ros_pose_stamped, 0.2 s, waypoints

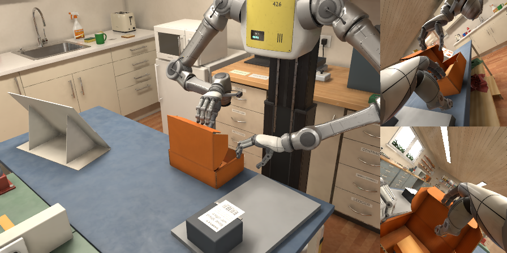R 499 -8 1030, 61 23 -76, 71 27 65, 67, tips 12 9 134, 24 92 136, 7 92 135, -11 91 132. L 443 141 907, 22 -47 -86, -35 78 -52, 67, tips 12 -9 134, 24 -92 135, 7 -93 135, -11 -92 132. Base. Camera 1350 741 1592, -63 -63 -45, -68 73 -6
right_pose: {position: {x: 0.4991, y: -0.0082, z: 1.0297}, orientation: {x: 0.533, y: 0.771, z: 0.286, w: 0.196}}
right_gripper: {position: 0.0666}
right_thumb: {thumb_x: 0.0118, thumb_y: 0.0094, thumb_z: 0.1340}
right_index: {index_x: 0.0245, index_y: 0.0923, index_z: 0.1358}
right_middle: {middle_x: 0.0072, middle_y: 0.0921, middle_z: 0.1349}
right_ring: {ring_x: -0.0112, ring_y: 0.0909, ring_z: 0.1317}
left_pose: {position: {x: 0.4432, y: 0.1408, z: 0.9074}, orientation: {x: -0.206, y: 0.941, z: -0.261, w: 0.061}}
left_gripper: {position: 0.0672}
left_thumb: {thumb_x: 0.0118, thumb_y: -0.0093, thumb_z: 0.1339}
left_index: {index_x: 0.0244, index_y: -0.0923, index_z: 0.1353}
left_middle: {middle_x: 0.0067, middle_y: -0.0931, middle_z: 0.1352}
left_ring: {ring_x: -0.0115, ring_y: -0.0925, ring_z: 0.1315}
base: {forward: 0.0000, left: 0.0000, turn_left: 0.000}

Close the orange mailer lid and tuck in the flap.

right_pose: {position: {x: 0.4946, y: -0.0145, z: 1.0573}, orientation: {x: 0.548, y: 0.791, z: 0.226, w: 0.152}}
right_gripper: {position: 0.0664}
right_thumb: {thumb_x: 0.0123, thumb_y: 0.0094, thumb_z: 0.1340}
right_index: {index_x: 0.0245, index_y: 0.0925, index_z: 0.1358}
right_middle: {middle_x: 0.0061, middle_y: 0.0927, middle_z: 0.1359}
right_ring: {ring_x: -0.0112, ring_y: 0.0919, ring_z: 0.1317}
left_pose: {position: {x: 0.4426, y: 0.1415, z: 0.9114}, orientation: {x: -0.209, y: 0.944, z: -0.251, w: 0.056}}
left_gripper: {position: 0.0621}
left_thumb: {thumb_x: 0.0115, thumb_y: -0.0094, thumb_z: 0.1339}
left_index: {index_x: 0.0244, index_y: -0.0924, index_z: 0.1353}
left_middle: {middle_x: 0.0065, middle_y: -0.0836, middle_z: 0.1348}
left_ring: {ring_x: -0.0115, ring_y: -0.0926, ring_z: 0.1315}
base: {forward: -0.0001, left: -0.0001, turn_left: 0.000}
